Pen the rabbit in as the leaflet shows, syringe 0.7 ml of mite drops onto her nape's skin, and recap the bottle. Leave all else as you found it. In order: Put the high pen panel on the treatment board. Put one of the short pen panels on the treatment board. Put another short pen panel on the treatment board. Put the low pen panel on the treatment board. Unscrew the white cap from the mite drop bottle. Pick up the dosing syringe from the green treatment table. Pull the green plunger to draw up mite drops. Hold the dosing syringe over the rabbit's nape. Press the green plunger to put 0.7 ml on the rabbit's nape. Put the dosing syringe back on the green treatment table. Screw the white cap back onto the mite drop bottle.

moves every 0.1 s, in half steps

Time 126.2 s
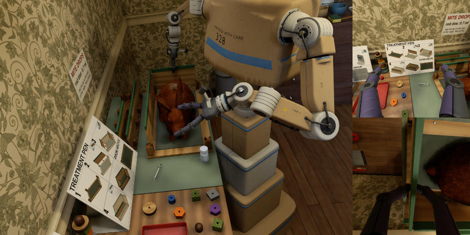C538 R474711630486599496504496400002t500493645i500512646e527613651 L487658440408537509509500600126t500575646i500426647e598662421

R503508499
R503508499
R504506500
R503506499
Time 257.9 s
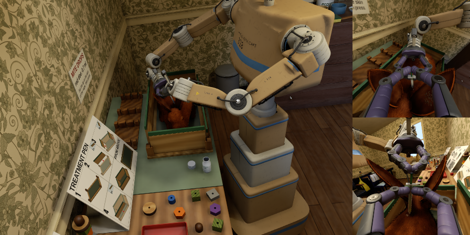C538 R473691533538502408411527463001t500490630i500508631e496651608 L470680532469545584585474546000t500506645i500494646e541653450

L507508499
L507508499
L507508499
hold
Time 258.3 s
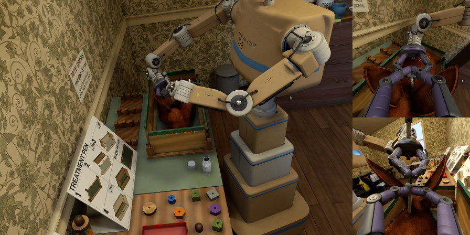C538 R473691533538502408411527463001t500490630i500507631e496651608 L471683532469545584585473546000t500506645i500494646e542654450

Li500508497
Lt500494498i500509496
Lt500493497i500511495
L504494497
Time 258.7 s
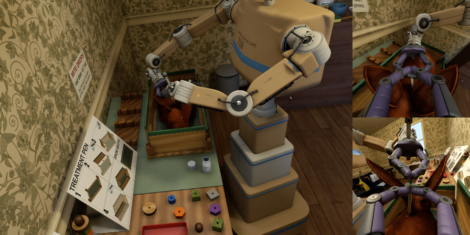C538 R473691533538502408411527463001t500490630i500507631e496651608 L471683532469545584585473546000t500506645i500494646e542655450

L500470491t500498498i500505497
L496442482t500507500i500494500
L495418472t500513501i500488501
R504490500 L501408466i500488501
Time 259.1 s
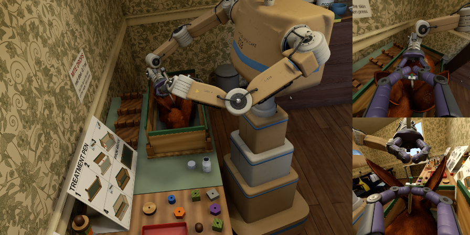C538 R472691533539502408411527463001t500490630i500507631e496650608 L470673529469545584585474546006t500512645i500490646e540650448

R499470497 L510402457i500491501
R497448494 L517402452
R498424495 L521402450
R503408499 L523408454503500502500
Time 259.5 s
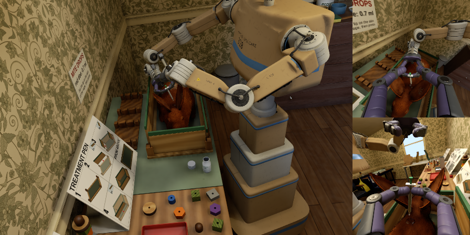C538 R471682532538502408411527464001t500490630i500507631e495647612 L472654520469545583585474546022t500519646i500481647e539642441

R508396502 L525430471513500505500
R512394502 L525462491524500511500e523534476
R513392501498500499500 L521498512532500513500
R511392501e505490528 L519522524535498515500
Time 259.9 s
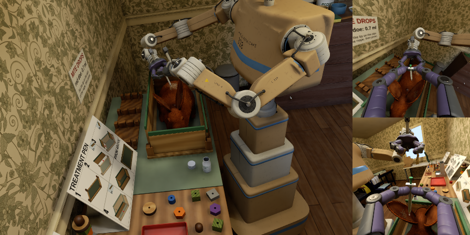C538 R472662533538503407411527464001t500490630i500507631e497646621 L476645517466532588586473543022t500519646i500481647e543647436

R511404501e501482523 L515534531535496515500
R511420501e498482515 L514538533534496517500
R509450500 L514536533532496516500
L513530526527498513500
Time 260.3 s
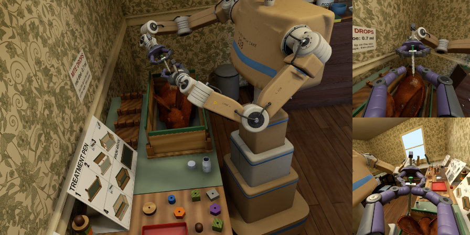C538 R473646533538502407411527464001t500490630i500507631e497644625 L478652524461507592588473539022t500519646i500481647e553666441

L508516514517498507500
R504498497 L505504503507498504500
L503498499
R505496498
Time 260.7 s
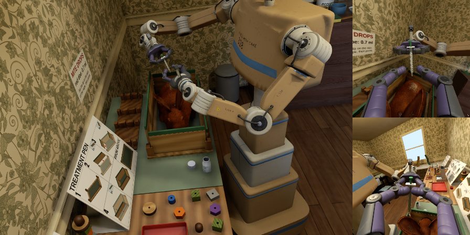C538 R473646533538502408411527464001t500490630i500507631e497644625 L478654526460499592589473538022t500519646i500481647e556670444

hold
hold
hold
L500496509
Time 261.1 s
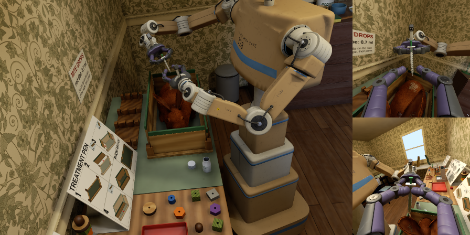C538 R473646534538502408411527464001t500490630i500507631e497644625 L478654526460499592589473538022t500519646i500481647e556670444

L497496519
L494496527
L494496527500502500500
L493496526
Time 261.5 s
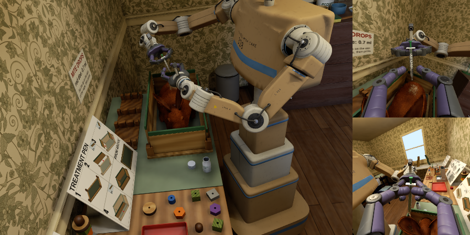C538 R473646534538502408411527464001t500490630i500507631e497644625 L476654531461499592589473537022t500519646i500481647e554669448

L495496522
L499496513
hold
hold
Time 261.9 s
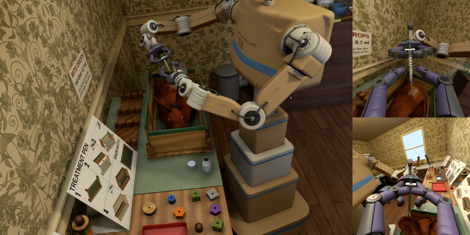C538 R473646534538502408411527464001t500490630i500507631e497644625 L475654534461499592589473537022t500519646i500481647e552669450

hold
hold
hold
hold
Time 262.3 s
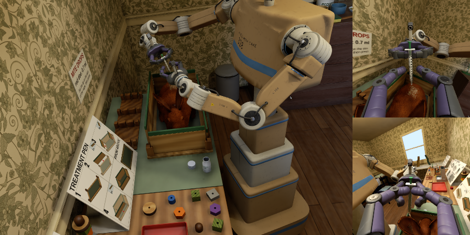C538 R473646533538502408411527464001t500490630i500507631e497644625 L475654534461499592589473537022t500519646i500481647e552669450

Lt500494500i500505500
L503496499502500501500
Lt500494500i500505500
Lt500494500i500506500
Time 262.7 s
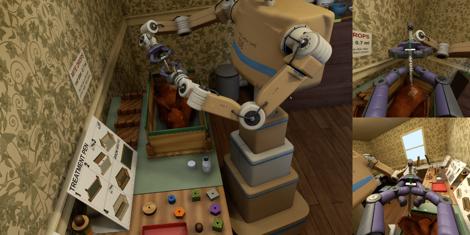C538 R473646534538502408411527464001t500490630i500507631e497644625 L475654534461498592589473537012t500513646i500485647e552669450

Lt500494500i500505500
Lt500494500i500506500
L504498497t500499500i500506500
Lt500496498i500505498
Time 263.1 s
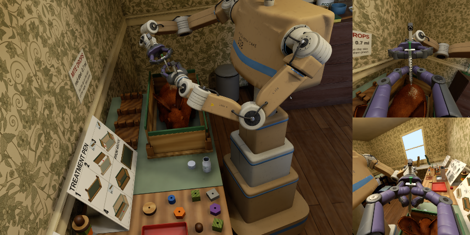C538 R473646534538502408411527464001t500490630i500507631e497644625 L475654534461498592589473537004t500509647i500489648e552669450

Lt500492496i500511495
Lt500487494i500516492
Li500516492
Lt500487494i500516492
